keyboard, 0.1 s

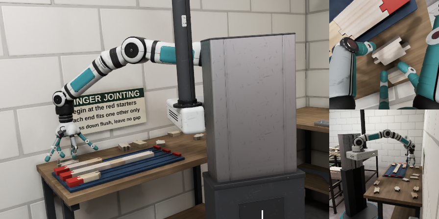R -446 383 1346, 1 100 -1, -62 1 79, 60, tips 0 -38 147, 113 -37 129, 22 31 147, -22 30 147, -108 -35 134. Base. Camera 439, -1 15 99, 100 7 0

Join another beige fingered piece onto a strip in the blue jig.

> a3 f1 w1 little -2 0 -2
